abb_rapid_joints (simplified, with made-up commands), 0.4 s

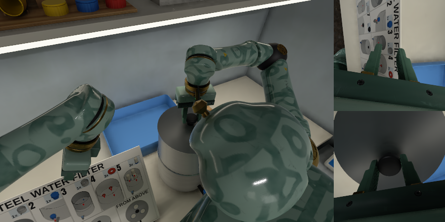R joints 129 48 -89 125 -102 120 -108, 356 -182 321, 0 -1 -100, 56 83 -1, 38. L joints 140 36 -99 119 -122 132 93, 416 192 354, 26 33 -91, 88 -46 9, 28. Torso joints 288. Base. Camera 91 196 784, 51 -51 -69, -68 -73 3
T_ROB_R: MoveAbsJ [128.9,48.1,-89.0,125.5,-101.6,120.5,-108.1], v10, fine, tool0;
T_ROB_R: g_MoveTo 38.4;
T_ROB_L: MoveAbsJ [139.6,36.2,-99.2,119.4,-121.8,131.7,93.3], v10, fine, tool0;
T_ROB_L: g_MoveTo 27.9;
Set_torso [287.6];
Set_base [0.0,0.0,0.0];

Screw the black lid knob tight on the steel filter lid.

T_ROB_R: MoveAbsJ [126.7,48.3,-87.2,126.0,-103.3,121.4,-79.2], v30, fine, tool0;
T_ROB_R: g_MoveTo 34.4;
T_ROB_L: MoveAbsJ [139.6,36.1,-99.3,119.2,-121.8,131.7,93.2], v10, fine, tool0;
